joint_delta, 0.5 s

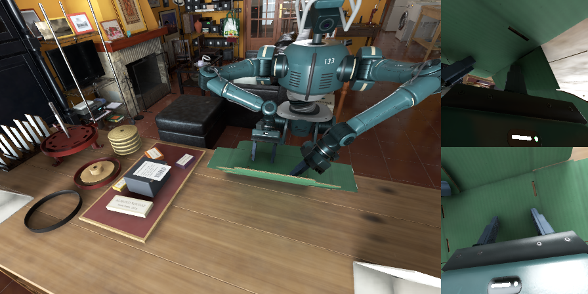R joints 93 41 -112 125 -136 71 -86, 455 -133 868, 56 3 -83, 5 -100 0, 66. L joints 106 23 -128 92 -63 20 -15, 532 -5 889, 26 -59 -76, 91 42 -1, 0. Torso joints 352. Base. Camera 1153 -19 1450, -74 -32 -59, -35 93 -6

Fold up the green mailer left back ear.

R485496492483498484498499 L536508484539495492528500 B500500500
